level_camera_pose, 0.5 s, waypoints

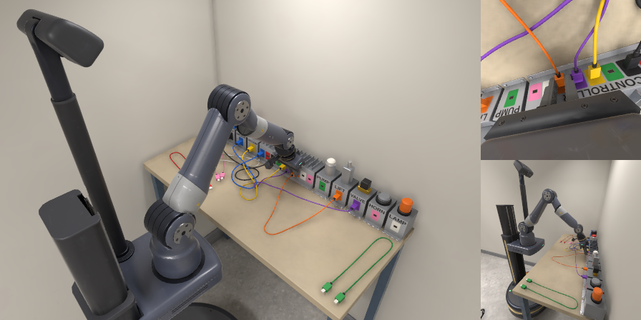R 193 887 1088, 28 92 27, -69 0 72, 17. Base. Camera 939, -2 60 80, 100 3 0
R548722522528592527431500572017 B500500500

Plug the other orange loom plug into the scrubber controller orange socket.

R548722522530591529431500572000 B501500500
